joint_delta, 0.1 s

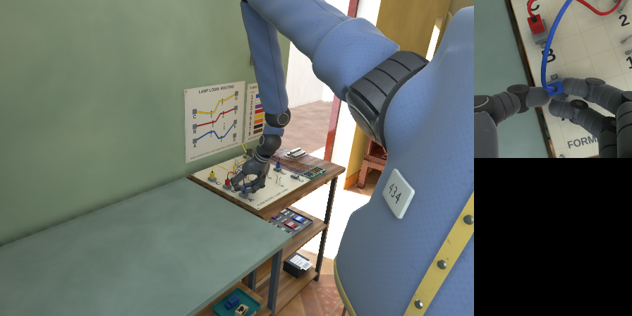R joints 141 54 114 120 31 -23 -97, 245 -855 50, 28 -31 -91, -92 -36 -16, 5, tips 0 -15 159, 15 19 160, -15 6 159. Torso joints 742. Base. Camera 399 287 684, -10 -91 -40, -100 9 5

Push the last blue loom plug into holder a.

R503515500513518441469495t500503498i500495498m500500501 B500500500
